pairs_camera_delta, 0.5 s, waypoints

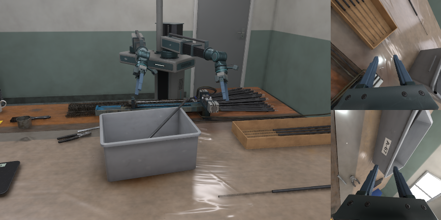R -143 -102 1337, -7 88 -47, 38 -41 -83, 44. L 328 -64 1379, 11 98 -17, -46 -10 -88, 44. Camera 1407, 0 -92 -38

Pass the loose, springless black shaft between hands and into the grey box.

R: position x=-11 y=-2 z=+2 rotation rx=+0.1 ry=+0.3 rz=+0.2 | L: position x=+0 y=+0 z=+0 rotation rx=+0.2 ry=+0.4 rz=+0.3
